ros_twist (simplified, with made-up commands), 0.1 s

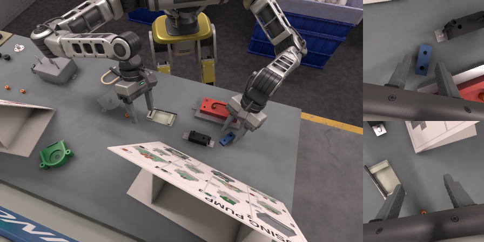R 459 -213 100, 42 1 -91, 69 -65 32, 68. L 545 61 35, 22 -36 -91, -86 -51 0, 42. Base. Camera 838 -137 673, -50 6 -86, 16 99 -2

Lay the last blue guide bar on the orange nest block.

right_twist: {linear: {x: 0.000, y: 0.000, z: 0.000}, angular: {x: 0.00, y: 0.00, z: 0.00}}
right_gripper: {position: 0.068}
left_twist: {linear: {x: 0.014, y: -0.024, z: -0.056}, angular: {x: 0.00, y: 0.00, z: 0.00}}
left_gripper: {position: 0.042}
cmd_vel: {linear: {x: 0.000, y: 0.000}, angular: {z: 0.00}}
